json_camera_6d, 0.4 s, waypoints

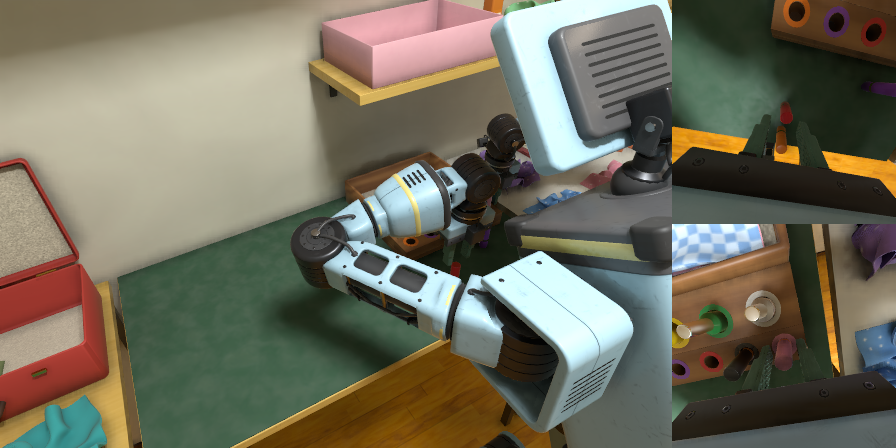R 397 -58 1138, 2 72 69, 90 -32 31, 34. L 261 67 931, 4 73 69, 90 -33 30, 36. Base. Camera 762, -7 -78 -63
{"right": {"position": [0.397, -0.058, 1.138], "rotation": [-0.442, -0.611, 0.657, 0.897, -0.320, 0.306], "gripper": 0.034}, "left": {"position": [0.261, 0.067, 0.931], "rotation": [-0.440, -0.602, 0.666, 0.897, -0.329, 0.296], "gripper": 0.036}, "base": [0.000, 0.000, 0.000]}

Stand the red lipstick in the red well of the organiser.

{"right": {"position": [0.397, -0.074, 1.123], "rotation": [-0.442, -0.611, 0.656, 0.897, -0.320, 0.306], "gripper": 0.034}, "left": {"position": [0.261, 0.067, 0.931], "rotation": [-0.440, -0.602, 0.666, 0.897, -0.329, 0.296], "gripper": 0.036}, "base": [0.000, 0.000, 0.000]}
